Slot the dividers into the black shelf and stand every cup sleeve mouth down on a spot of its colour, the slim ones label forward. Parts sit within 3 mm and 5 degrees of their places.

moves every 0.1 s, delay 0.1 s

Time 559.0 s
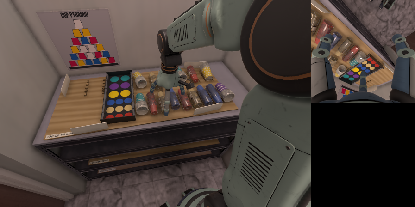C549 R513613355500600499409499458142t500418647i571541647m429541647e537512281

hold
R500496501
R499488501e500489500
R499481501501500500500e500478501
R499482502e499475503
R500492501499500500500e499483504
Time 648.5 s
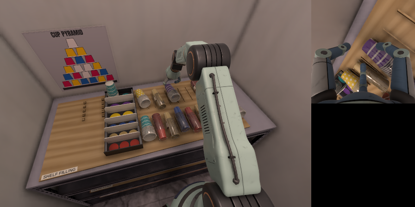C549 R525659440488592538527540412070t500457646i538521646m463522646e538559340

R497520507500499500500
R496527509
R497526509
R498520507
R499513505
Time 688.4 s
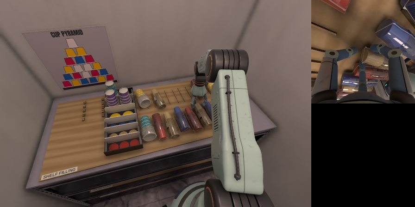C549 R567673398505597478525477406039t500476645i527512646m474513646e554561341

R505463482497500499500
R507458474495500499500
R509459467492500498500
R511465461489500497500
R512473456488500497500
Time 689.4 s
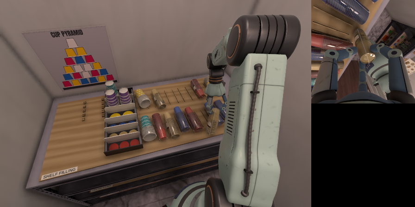C549 R577644362512589456523454414039t500476645i527512646m474512646e555534322

R503463489
R501457497
R500466500
R500478500
R501490500
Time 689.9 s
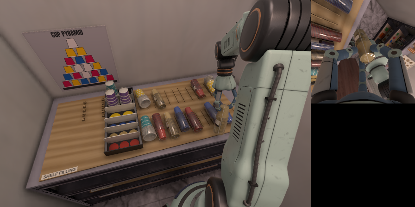C549 R579625355512588454523453415039t500476645i527512646m474512646e554525311

hold
R500500500
hold
hold
hold
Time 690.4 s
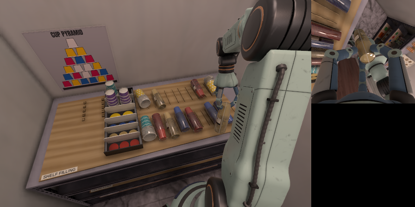C549 R579623355512588454523452415039t500476645i527512646m474512646e554525311

hold
hold
hold
hold
hold
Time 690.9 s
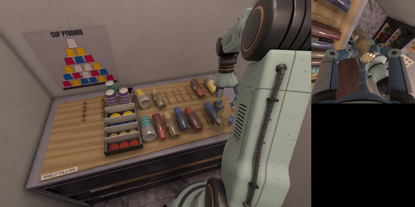C549 R579623355512588454523452415039t500476645i527512646m474512646e554525311

hold
hold
hold
hold
hold
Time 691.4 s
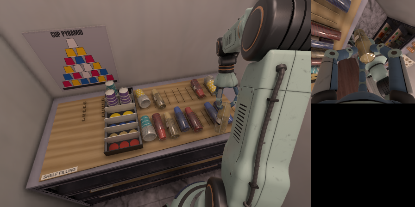C549 R579623355512588454523452415039t500476645i527512646m474512646e554525311

hold
hold
hold
hold
hold
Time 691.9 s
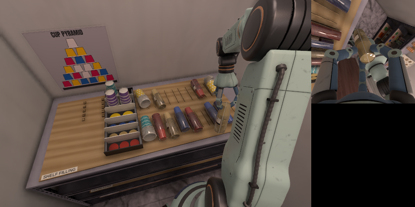C549 R579623355512588454523452415039t500476645i527512646m474512646e554525311

hold
hold
hold
hold
hold
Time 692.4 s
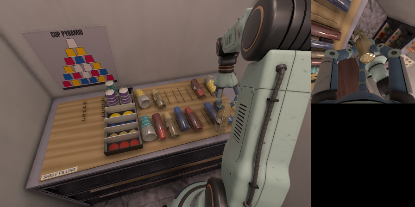C549 R579623355512588454523452415039t500476645i527512646m474512646e554525311

hold
hold
R493499500
R483499500500498500500
R468499499500494500500
